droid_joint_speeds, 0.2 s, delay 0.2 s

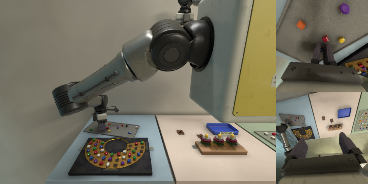R joints 124 4 -99 67 124 -97 63, 525 46 569, 0 0 -100, 0 -100 0, 94. L joints 26 59 -42 78 65 -73 -60, 462 520 22, 0 0 -100, -94 -35 0, 13. Torso joints 421. Camera -340 317 456, 97 -2 -25, -2 -100 1

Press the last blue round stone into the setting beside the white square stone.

[0.00, 0.01, 0.00, 0.02, 0.00, 0.00, 0.01, 0.00, -0.13, 0.20, 0.07, 0.44, 0.05, -0.10, 0.43, 1.00, 0.000]
